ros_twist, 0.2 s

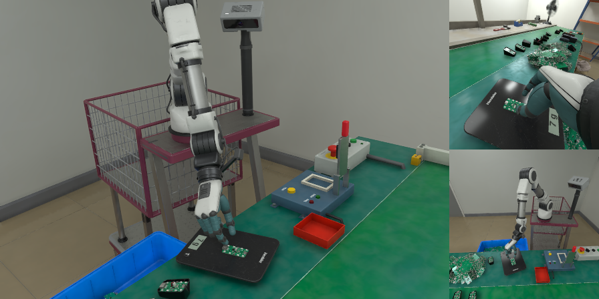R 802 -372 62, 37 19 -91, 46 -89 0, 15, tips 15 25 125, 15 68 126, 6 43 75, -10 40 66. Camera 1459 -877 646, -73 56 -40, 63 78 -5

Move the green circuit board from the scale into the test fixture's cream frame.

twist: {linear: {x: 0.014, y: 0.011, z: -0.017}, angular: {x: 0.00, y: 0.00, z: -0.04}}
gripper: {position: 0.015}
thumb: {thumb_x: 0.000, thumb_y: 0.000, thumb_z: 0.000}
index: {index_x: 0.000, index_y: 0.000, index_z: 0.000}
middle: {middle_x: 0.000, middle_y: 0.000, middle_z: 0.000}
ring: {ring_x: 0.000, ring_y: 0.000, ring_z: 0.000}
